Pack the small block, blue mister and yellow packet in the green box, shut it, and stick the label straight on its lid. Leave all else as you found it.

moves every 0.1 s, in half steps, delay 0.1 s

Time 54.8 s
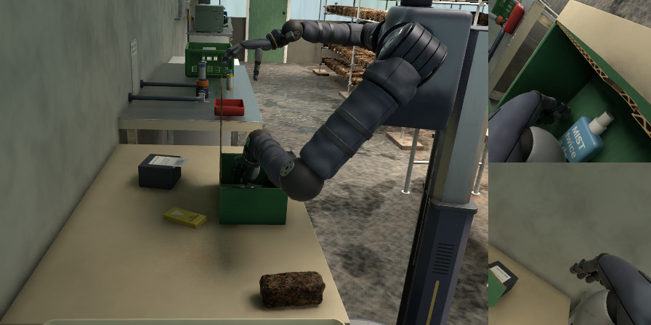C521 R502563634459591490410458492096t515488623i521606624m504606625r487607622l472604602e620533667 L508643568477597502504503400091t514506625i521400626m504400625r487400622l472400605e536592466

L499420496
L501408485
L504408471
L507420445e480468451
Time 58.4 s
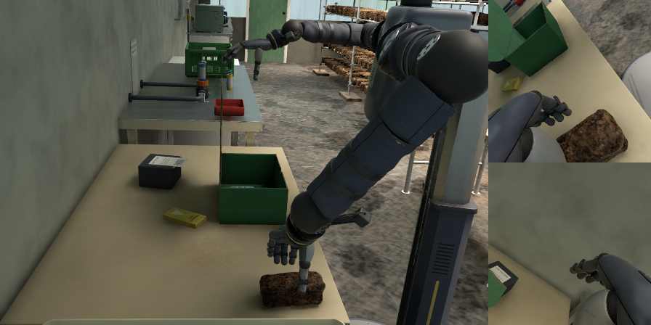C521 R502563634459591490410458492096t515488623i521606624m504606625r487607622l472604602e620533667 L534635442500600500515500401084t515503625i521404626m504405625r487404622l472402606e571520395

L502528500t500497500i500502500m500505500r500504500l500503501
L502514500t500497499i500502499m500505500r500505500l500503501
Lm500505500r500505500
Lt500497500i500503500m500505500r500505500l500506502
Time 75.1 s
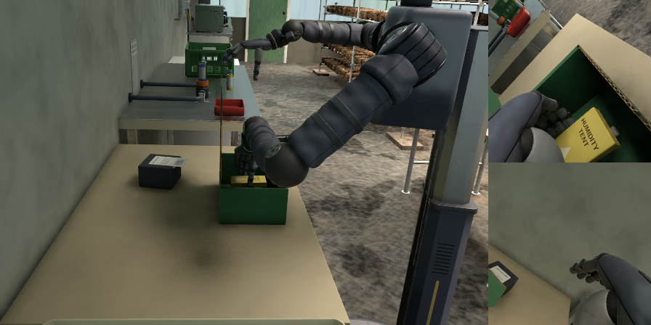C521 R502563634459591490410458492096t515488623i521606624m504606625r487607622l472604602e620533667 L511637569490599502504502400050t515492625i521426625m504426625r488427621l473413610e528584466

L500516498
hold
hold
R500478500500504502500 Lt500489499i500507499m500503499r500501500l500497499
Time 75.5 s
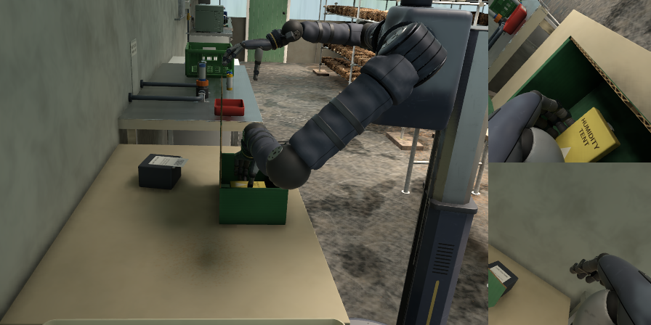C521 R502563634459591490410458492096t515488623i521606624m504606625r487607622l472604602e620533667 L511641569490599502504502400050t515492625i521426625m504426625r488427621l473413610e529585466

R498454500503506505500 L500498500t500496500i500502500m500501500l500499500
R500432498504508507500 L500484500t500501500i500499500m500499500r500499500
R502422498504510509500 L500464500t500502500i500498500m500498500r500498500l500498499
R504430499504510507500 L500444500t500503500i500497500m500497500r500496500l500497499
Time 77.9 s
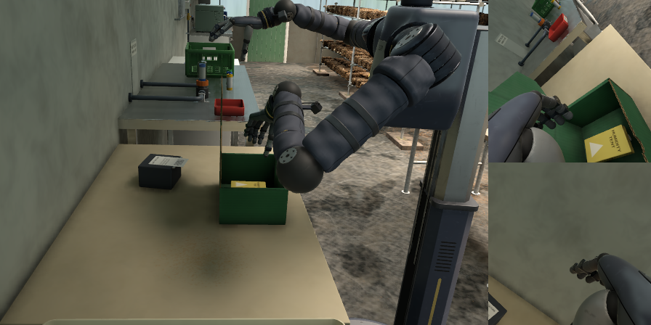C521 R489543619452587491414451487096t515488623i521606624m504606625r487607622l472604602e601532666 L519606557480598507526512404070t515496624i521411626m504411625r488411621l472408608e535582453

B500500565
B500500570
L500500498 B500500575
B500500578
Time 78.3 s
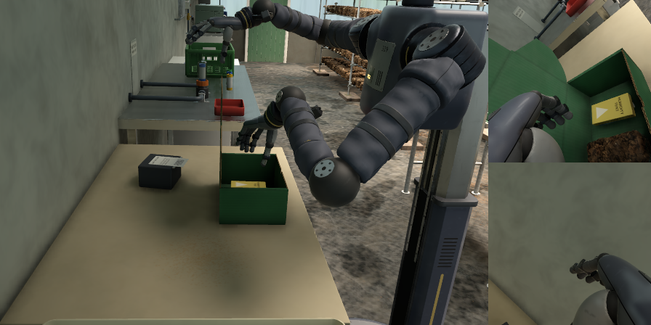C521 R474543593455587482418451471096t515488623i521606624m504606625r487607622l472604602e574532661 L515606538479598503544512411070t515496624i521411626m504411625r488411621l472408608e550582439

R502500498 B500500580
B500500582
R502500498 B500500583
B500500582
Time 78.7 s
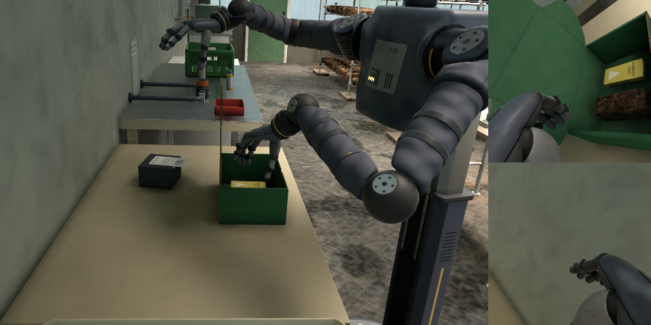C521 R463543561460587473426451454096t515488623i521606624m504606625r487607622l472604602e543532646 L515606516479598498561512422070t515496624i521411626m504411625r488411621l472408608e573582425

B500500581
B500500579
B500500575
B500500571
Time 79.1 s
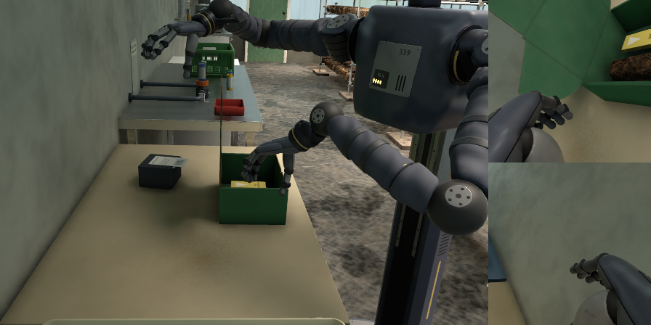C521 R459543518469587463441451435096t515488623i521606624m504606625r487607622l472604602e516532625 L521606489480598492580512442070t515496624i521411626m504411625r488411621l472408608e599582418

R500498502 B500500566
B500500561
B500500554
R500500502 B500500547
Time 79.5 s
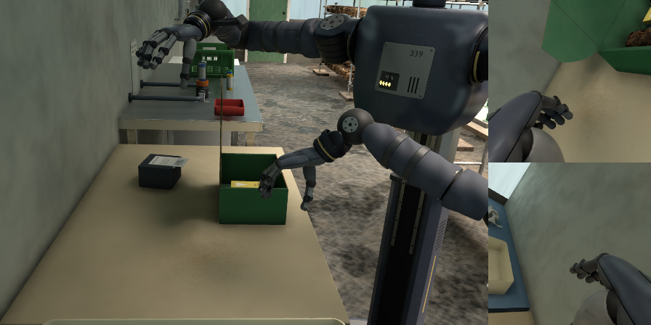C521 R464543486477587457455451425096t515488623i521606624m504606625r487607622l472604602e498532602 L531606470482598489590512459070t515496624i521411626m504411625r488411621l472408608e621582416

B500500539
B500500531
R498500502 L498500502 B500500523
B500500514
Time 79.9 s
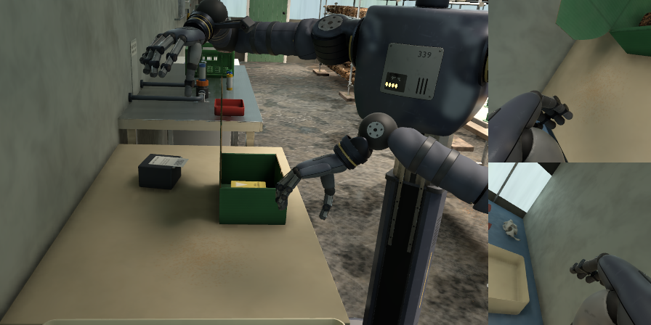C521 R470543468482587455465451420096t515488623i521606624m504606625r487607622l472604602e490532587 L538606460484598486595512470070t515496624i521411626m504411625r488411621l472408608e635582418

R499500504 L498500502
B493500501
B480500500
B466500500
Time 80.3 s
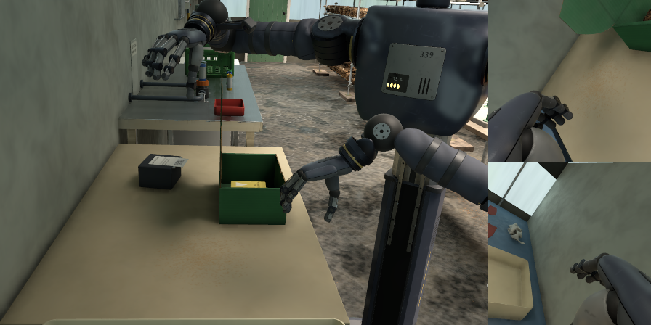C521 R472543464483588455467452419096t515488623i521606624m504606625r487607622l472604602e489531585 L540606459484598486596512473070t515496624i521411626m504411625r488411621l472408608e638582419

B455500500
B447500500
B441500501
B438500501
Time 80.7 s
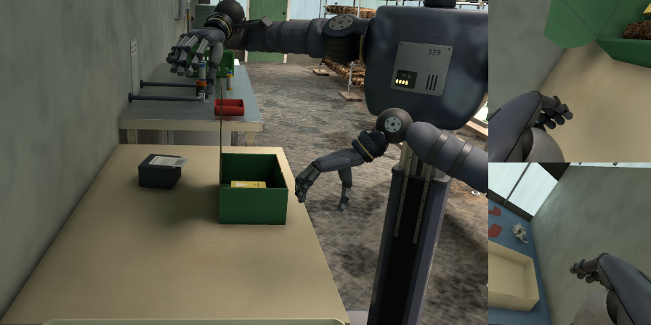C521 R483543480483587454467451419096t515488623i521606624m504606625r487607622l472604602e500531600 L551606474484598486596512473070t515496624i521411626m504411625r488411621l472408608e649582434

B440500501
B445500501
B452500501
B463500501
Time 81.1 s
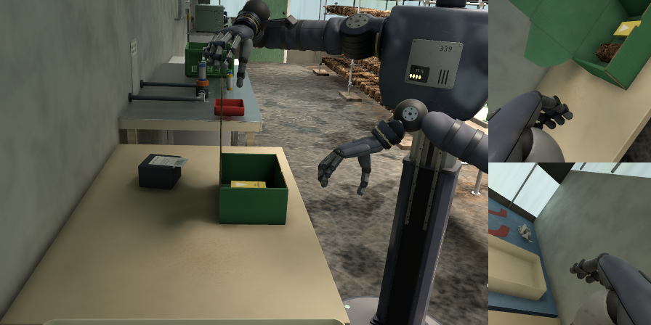C521 R497543498483587454467451419096t515488623i521606624m504606625r487607622l472604602e515531620 L565606492484598486596512473070t515496624i521411626m504411625r488411621l472408608e664582454

B476500500
B489500500
B498500494
B501500483
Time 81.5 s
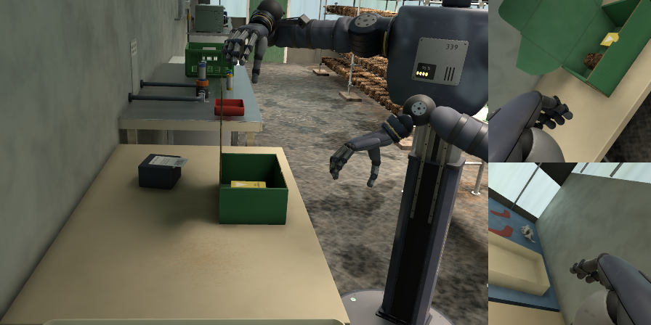C521 R506543510483587454468451419096t515488623i521606624m504606625r487607622l472604602e522531629 L574606504484598485596512473070t515496624i521411626m504411625r488411621l472408608e671582464

B501500468
B500500455
R502496510 L502498508 B500500444
R499498506 B500500436
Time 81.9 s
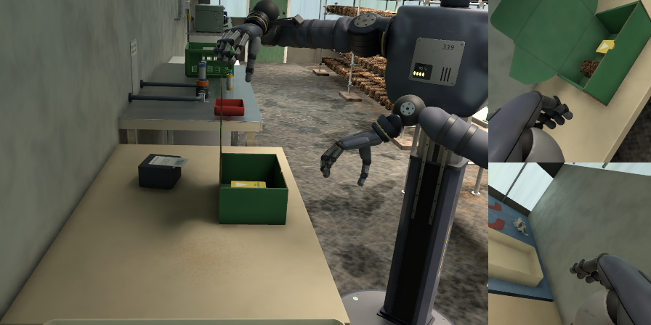C521 R501543521480588456461452422096t515488623i521606624m504606625r487607622l472604602e527531640 L568606509483598487593512466070t515496624i521411626m504411625r488411621l472408608e662582462

R498500502500502500500 L498500500 B500500430
B500500427
B500500425
B500500425
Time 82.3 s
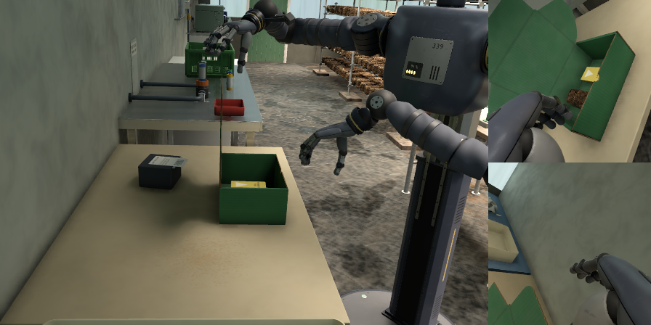C521 R493543553471587461445452432096t515488623i521606624m504606625r487607622l472604602e544531664 L557606528481598491584512447070t515496624i521411626m504411625r488411621l472408608e639582462

B500500428
B500500434
B500500442
B500500452
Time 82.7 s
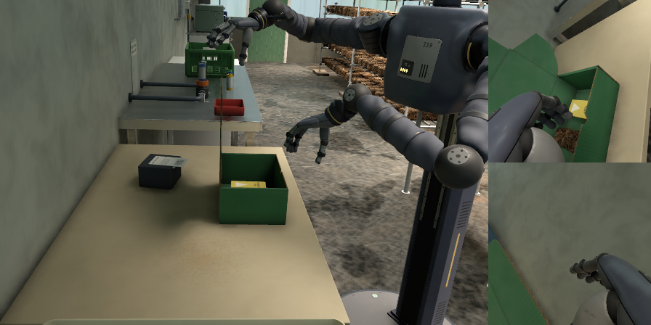C521 R493543588463587468432451446096t515488623i521606624m504606625r487607622l472604602e566531685 L550606549479598495571512430070t515496624i521411626m504411625r488411621l472408608e616582467

R501500496 B500500464
L502500498 B500500477
R499500496 B500500490
R499500494500498500500 L501500496
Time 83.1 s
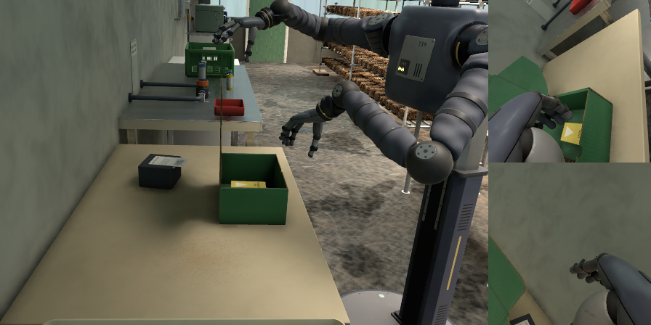C521 R496543606460587473426451454096t515488623i521606624m504606625r487607622l472604602e580531693 L548606561479598498562512422070t515496624i521411626m504411625r488411621l472408608e604582472

hold
hold
hold
R500498502
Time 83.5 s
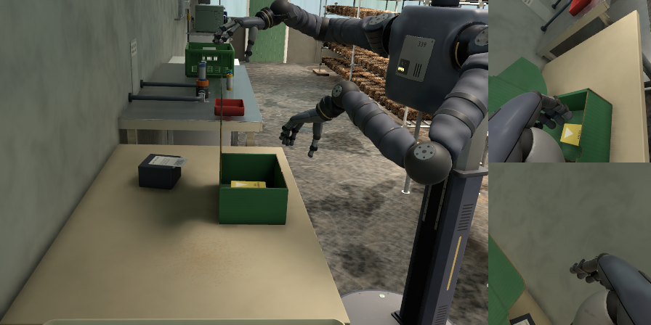C521 R496543605460587473426451453096t515488623i521606624m504606625r487607622l472604602e580532694 L548606561479598498562512422070t515496624i521411626m504411625r488411621l472408608e604582472

hold
hold
hold
R495502475500508502500t500507501i500493501m500492500r500493500l500495503 L493500475502496510500t500508500i500492500m500492500r500492500l500494497
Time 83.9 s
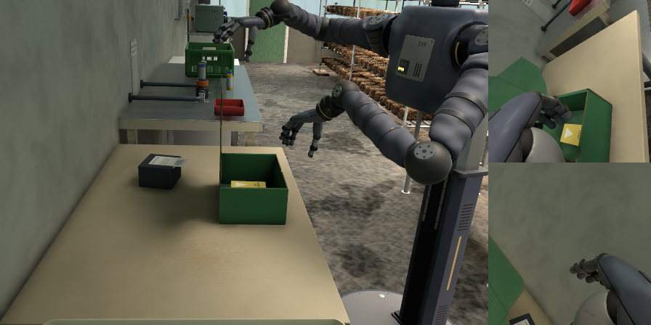C521 R496543606460587473426451453096t515488623i521606624m504606625r487607622l472604602e580531693 L548606561479598498562512422070t515496624i521411626m504411625r488411621l472408608e604582472

R487504447501516506500t500512501i500488501m500488500r500488500l500491505 L484500450504494520500t500511500i500489500m500489500r500490500l500491496
R482506418502522510500t500512501i500487501m500488500r500488500l501491504 L477498425505490525500r500490500
R479508402502526512500t500504500i500498500m500501500r500494500 L470492412508486529500m500495500
R484510397499528516500t500512501i500495501m500497500r500494500l500495502 L466484409510482531500
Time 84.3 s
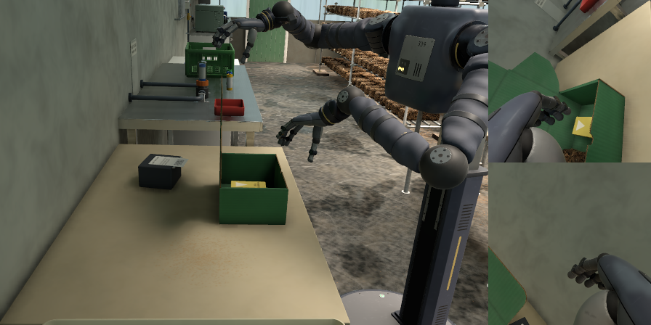C521 R494544596454586477424449461081t515499624i521594626m504595625r488596622l472596606e569540686 L545606552467594499563521426090t515506625i521401626m504401625r488401621l472400605e612582464

R493514402496528519500t500504500i500497500m500496500r500497500 L462476412512482528500
R507520411492526522500i500497500m500495500r500497500 L455468417515480526500
R519526423491522526500i500499499m500496500e464558413 L450460422516478521500
R537534442487514529500t500512500i500496500m500497500 L443456428518480519500
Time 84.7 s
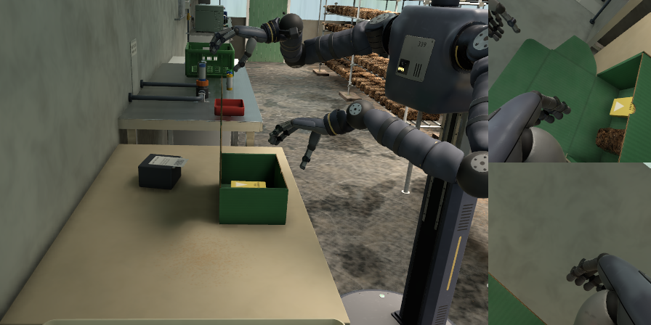C521 R492547575440578485425438478071t515505625i521590626m504592625r488591622l472592608e552555663 L536600532448585501566541438092t515507624i521400626m504400625r488399621l472399604e626581455

R551540459486510531500t500499500i500499500m500498500 L438456433518482517500
R555548469488508531500t500498500 L431458438517484515500
R551550469490506531500 L425462442517486513500
R532542467493506526500 L421468442515490513500
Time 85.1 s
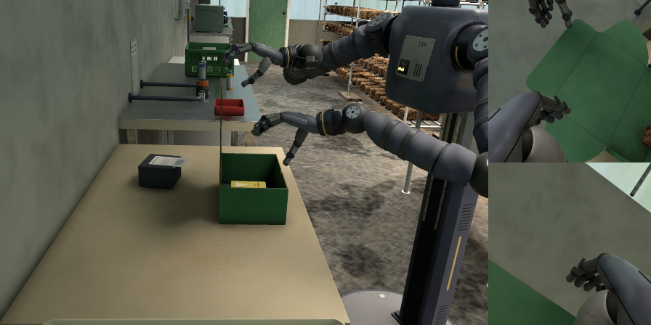C521 R501555565423562485439422492067t515507625i521589626m504590625r488590622l472591608e553568653 L522591517438578504568557453092t515507624i521400626m504400625r488399621l472399604e629580453

R513532465495508517500e507534462 L417472443513492514500
R502516477498506509500 L414480446513492512500
R498504492499502504500 L410486449511492512500
L409496455511496512500
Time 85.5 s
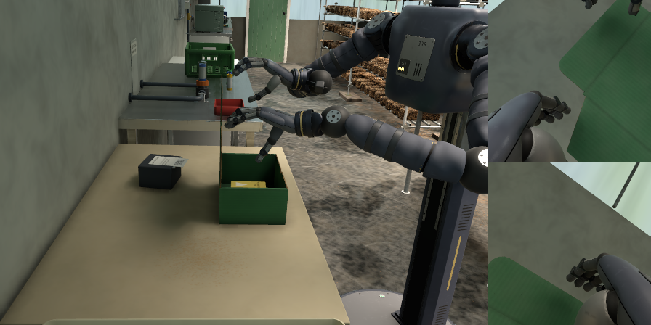C521 R506561559415550486449414497070t515505625i521589626m504590625r488590622l472591608e556576646 L507585506431572507565566463092t515507624i521400626m504400625r488399621l472399604e622578454

L411504463508496511500
L426514476505498507500
L445520491503498505500
L471514498
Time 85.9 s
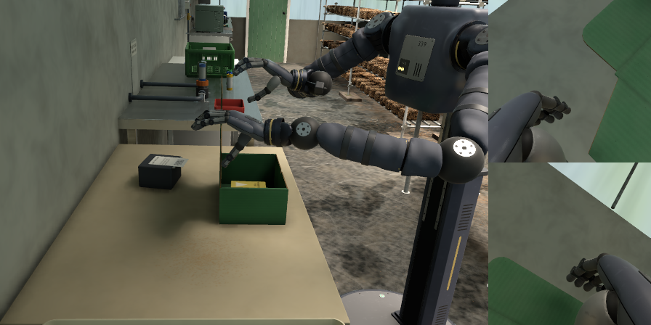C521 R505561559414549486450413498070t515505625i521589626m504590625r488590622l472591608e556577646 L487584497425566510561574470092t515507624i521400626m504400625r488399621l472399604e611574457

hold
hold
hold
R473502499 L502502500
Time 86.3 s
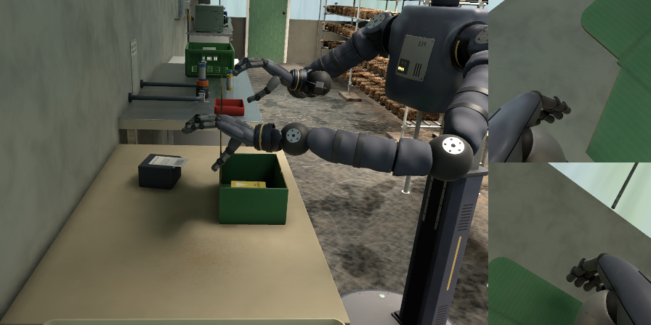C521 R505561559414549486450413498070t515505625i521589626m504590625r488590622l472591608e556576646 L482586496424564510560575471092t515507624i521400626m504400625r488399621l472399604e608575460

R445504499
R428506498
R426514498e488486500
R449532498
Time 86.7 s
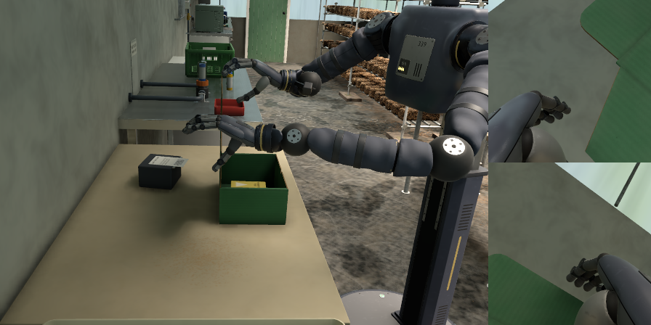C521 R498562558414549486450413498070t515505625i521589626m504590625r488590622l472591608e554575645 L482587496424564510560575471092t515507624i521400626m504400625r488399621l472399604e608575460

R476548501501498504500 L502500500
R498540500499498515500
R506522501499500527500
R512518500499500535500
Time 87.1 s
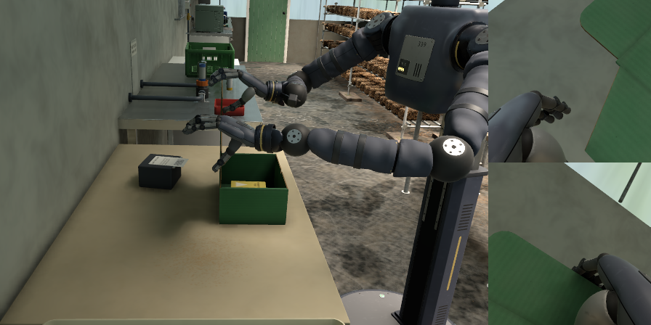C521 R488570558412545485454411498070t515505625i521589626m504590625r488590622l472593608e555576646 L482587496424564510560575471092t515507624i521400626m504400625r488399621l472399604e609575460

R514520499499500535500e511516496
R520528498498500529500l500497501e511516494
R528538498498500523500t500499500l501494502e515520493
R540550498498500513500l501491503
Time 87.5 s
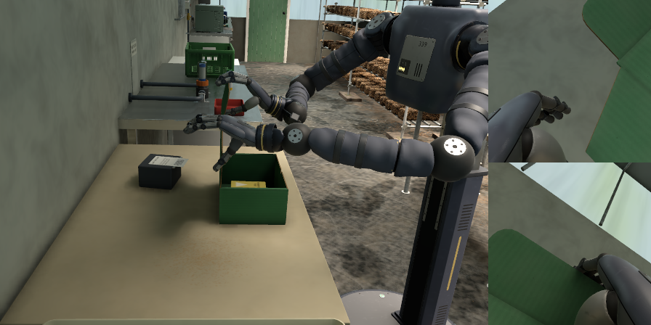C521 R491571558404523485477403498071t515505625i521591625m504590625r488590622l472598606e558579645 L482587496424564510560575471092t515507624i521400626m504400625r488399621l472399604e609575460

R545562499t500500499i500498501r500497500l500501500
R543570502t500506500i500493501m500498500r500495500l500502499
R539560502497500496500t500512500i500492501m500497500l500502499
R539554502498500488500t500499500i500495500m500500499r500502500l500490505
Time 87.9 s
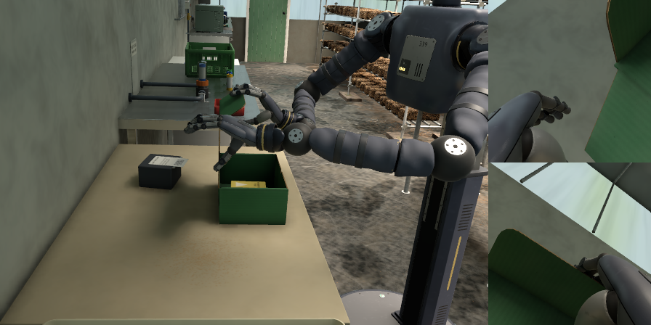C521 R500579558403517485483401498072t515504624i521594625m504590625r488589622l472601604e563584646 L483586496424564510560575471092t515507624i521400626m504400625r488399621l472399604e609575460

R535550501500500480500m500501500r500503500l500489505
R525544503500500471500l500491504e514508507
R515528505500500467500i500497500l500498501e506500511
R507484517501500473500i500496500e499486525
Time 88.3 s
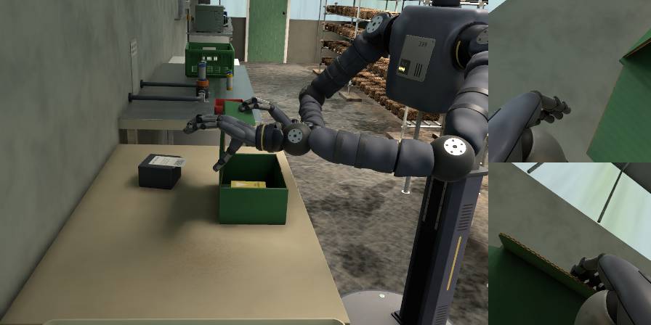C521 R509590559405529485471404498071t515506624i521592625m504592625r488592622l472591609e567588647 L482586496424564510560575471092t515507624i521400626m504400625r488399621l472399604e609575460

R500442533502500481500i500496500m500496500e491472538
R488426551501500484500i500496500m499496500r500499500l500501500e488458551
R478434565501500485500e491448565
R482452583504498487500i500499500m500499500e505436585
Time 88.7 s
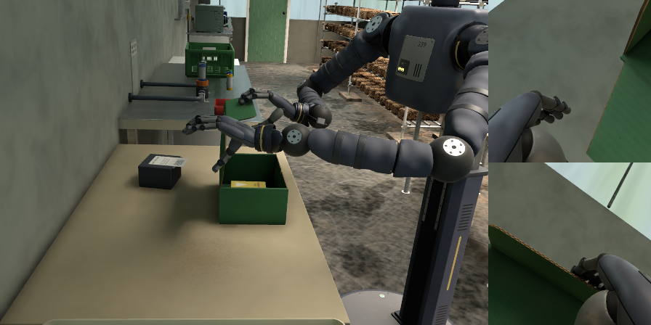C521 R509584563411542485458409497070t515505624i521589625m504590625r488591622l472591609e566582655 L482587496424564510560575472092t515507624i521400626m504400625r488399621l472399604e609575460

R489470598506496491500i500502500m500501500e522424602
R490488604507494493500e535414605
R486502603509494492500m500501500e542410596
R477520598509494492500e544416577
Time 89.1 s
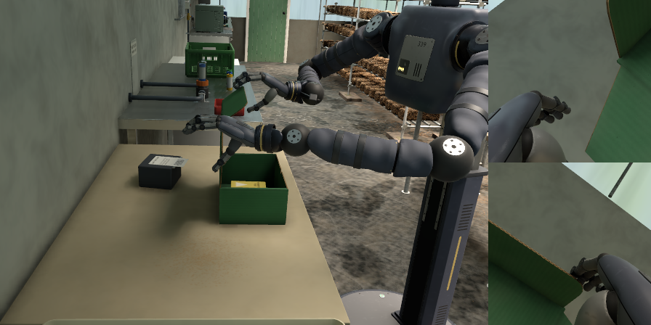C521 R505575585416551485449414492069t515505624i521588625m504589625r488590622l473590609e570566675 L482587496424564510560575471092t515507624i521400626m504400625r488399621l472399604e609575460

R467536592509494494500e540426559
R457546582511494496500
R445546572513492495500
R430528559516488491500
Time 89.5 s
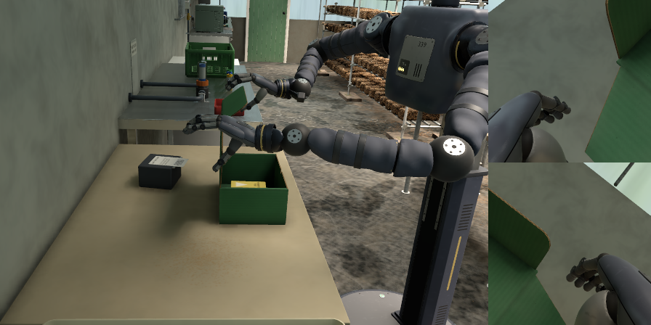C521 R498582605419556485446418483070t515505624i521589625m504589625r488590622l473590609e578550689 L482587496424564510560575471092t515507624i521400626m504400625r488399621l472399604e609575460

R421504544518482488500
R429498522515486491500
R446504505509492496500
R470506494
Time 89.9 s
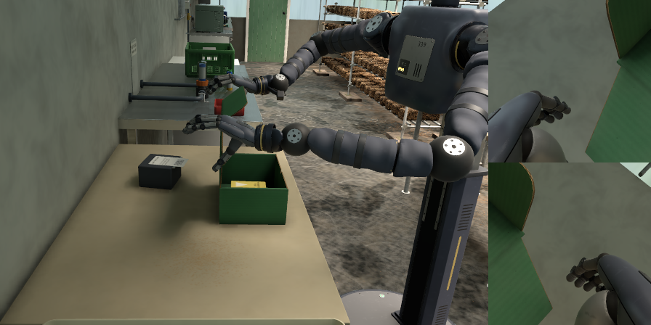C521 R483586615424563484443424468070t515505624i521589625m504589625r488590622l473590609e578545691 L482587496424564510560575471092t515507624i521400626m504400625r488399621l472399604e609575460

R489502496500498500500
hold
hold
hold
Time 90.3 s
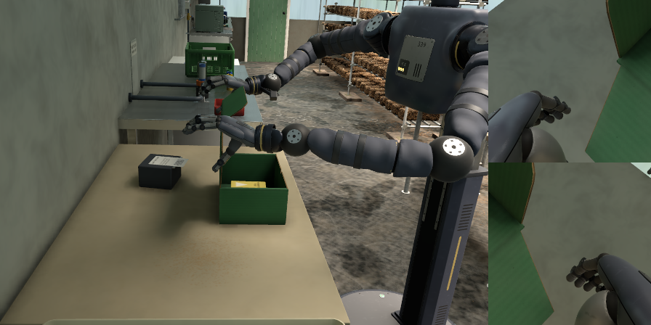C521 R479587614425564483443425466070t515505624i521589625m504589625r488590622l473590609e577547689 L482587496424564510560575471092t515507624i521400626m504400625r488399621l472399604e609575460

hold
R497500484t500492500i500508500m500508500r500507500l500507497 L501500514
R495500473t500489500i500512500m500511500r500510500l499510496 L505500527
R505500475i500509500r500509500l500508497 L516500527
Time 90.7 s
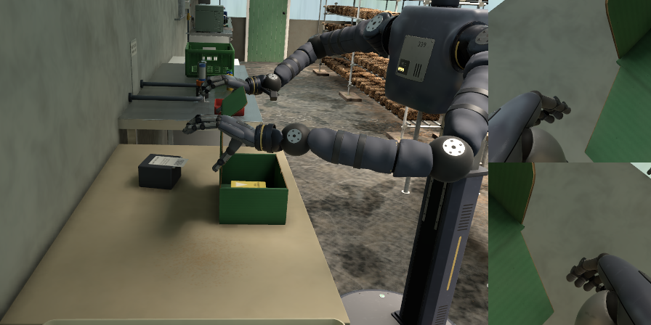C521 R479587614425564483443425466070t515504624i521589625m504589625r488590622l473591609e576547689 L482587496424564510560575471092t515507624i521400626m504400625r488399621l472399604e608576460

R519500482i500504500l499506497 L524498520
R532498487 L535500513
R541498490 L544500514
R550500486500498498500 L549500519502504500500
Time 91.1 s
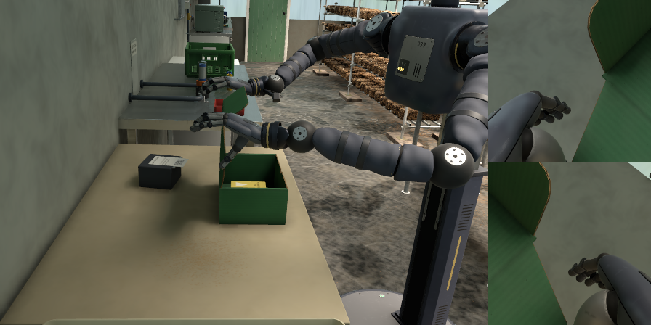C521 R482587609425564483443425466092t513493624i521600625m504600625r488600622l472600604e576549688 L487587502424564510560575471093t513507624i521400626m504400625r488399621l472399604e612581462

R553498479498494498500l500499500 L550498527504508497500
R547490470493484495500t506502501 L544488534507516496500t506498501
R537478462490476492500t509503502l500499501 L533476540511524494500t508497501
R524462458490474492500t510504502l500499501 L518462541511526494500t508496502
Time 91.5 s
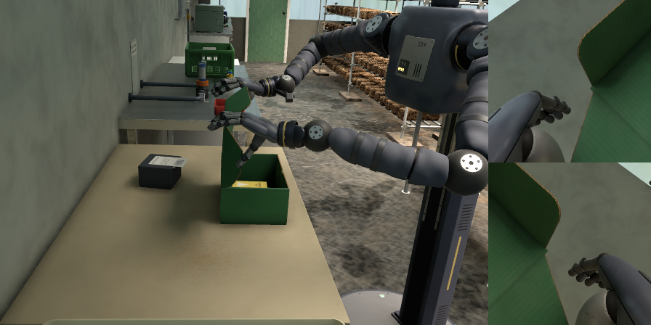C521 R492586605427565478444425464095t509491623i521600625m504600625r488600622l472600604e579546690 L497586507426565516559575469095t510509623i521400626m504400625r488399621l472399604e619581458

R514454456490474492500t508505502 L510454541511524492500t507496501
R507462454490472490500t506505502l500501500 L503462548510528490500t505496501
R502474451490470490500e484500491 L500476553510532488500
R502492451491468487500e481510487 L499492547510532488500
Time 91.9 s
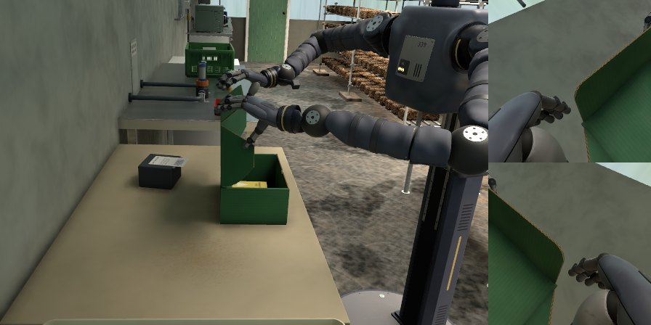C521 R496578595438567460447426457092t517494625i521600625m504600625r488600622l472599605e579543691 L500578518435567535556574463091t517506625i521400626m504400625r488399621l472399604e612564449

R505502452493468487500e483518485 L503500544508532488500e440382504
R510510457493470487500t504503501e487530484 L505512538506528487500t503498501
R511520465494474489500 L509524535504526487500
R509534476496484493500t504503500 L509536525501518494500
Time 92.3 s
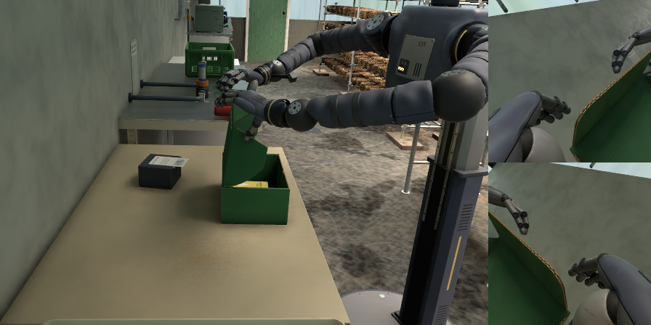C521 R498578585455570444452429449092t515493625i521600625m504600625r488601622l472599605e575546688 L501578527450570552553572454092t515507624i521400626m504400625r488399621l472399604e599539449

R507540486499490496500 L509540516500512498500t504497501
R520532490505488503500 L523536512496514501500
R538522488510482508500t502502500 L539522513489520504500
R551514490512478510500t501501500 L550516515485524509500t503498500
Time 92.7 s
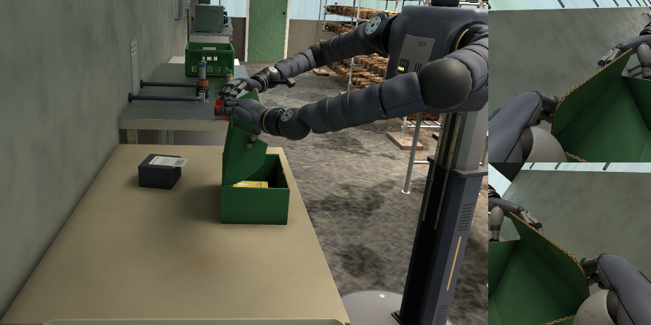C521 R501585581464572440456431443091t517494624i521600625m504600625r488601622l472599605e577556686 L504585531459571557549570447091t516506625i521400626m504400625r488399621l472399604e595536452

R556514493512476510500 L556516513485524509500
R555520497514474509500t501502501 L555520511485524509500
R553524498514474509500t500503501 L552524506485526509500t501498500
R548528505514474509500 L549528498487526509500
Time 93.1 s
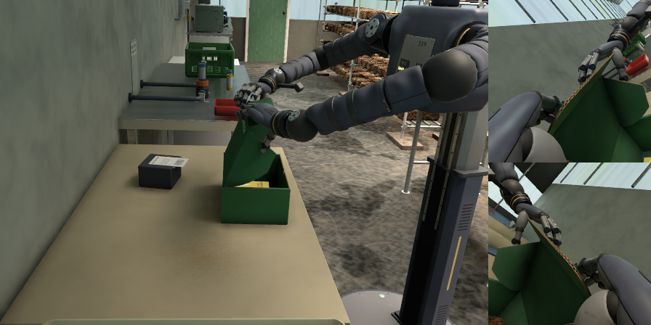C521 R513588580469575441473434430093t517492624i521601625m504600625r488601622l472599605e581558687 L515588533464575555534566433093t517507624i520398625m504400625r488399621l472399604e596532451

R545532509512474510500 L548532495487526509500t500497501
R545536509512474510500t499503501i500498501 L546536495485526509500i501503500
R542540506512474510500t499503501i500497501 L540540498485526507500t500497501
R533540502512476508500t499503501e505518495 L533540502487524507500t499498501i502503501
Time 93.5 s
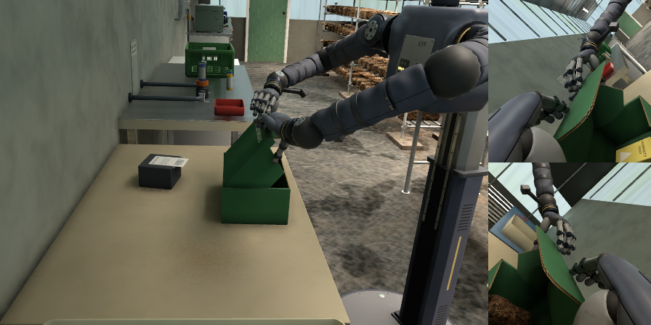C521 R523595581475578443493440420093t516493624i521602625m504600625r488600622l472599605e585560688 L525595533469578554515560422092t517506624i520398625m504400625r488399621l472399604e596530450

R524534499509480506500t499500500 L525534501491522506500t499501500e483498516
R506500501507488505500t499498500 L506500499495514503500t498502500
R487460505502496502500 L487458496
R466442513496504493500 L482430491499492496500i499500500
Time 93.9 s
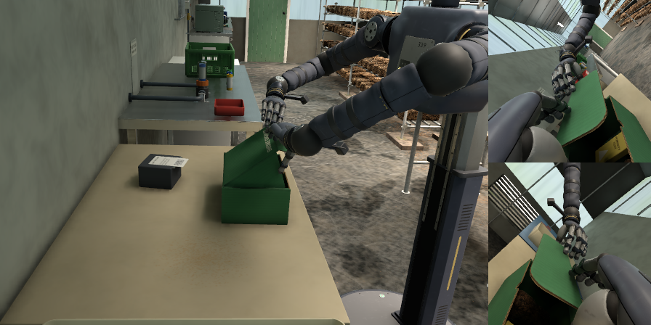C521 R528601582478581445507445417091t515495625i521600626m504600625r488600622l472599605e585562688 L531601533474581553500555416091t516506625i522400626m504400625r488399621l472399604e594529453

R451444520493510485500 L486422491500482492500
R442462526490514480500 L491428487502474487500
R437484531485518474500i500501500 L498440488503470483500i499499500
R435498531482520473500 L500448490502468481500
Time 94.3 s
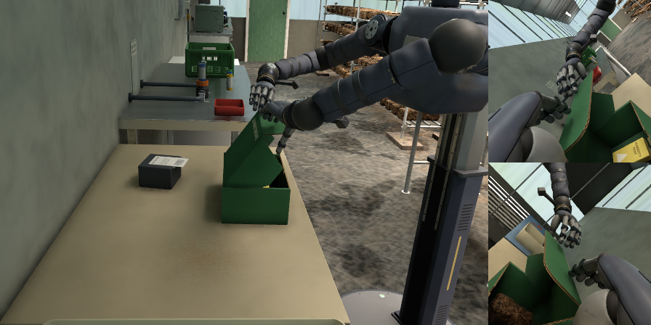C521 R519590586482580443497442419091t515493625i521599626m504600625r488601622l472599605e581558688 L528585531473582550513555417091t515507625i521401626m504400625r488399621l472399604e597518450

R435500531484520473500 L500448492502468481500
R438508527484520473500 L500452500503466483500
R439516522484520473500 L498460511503466483500
R438528514484520473500 L496474531503468483500
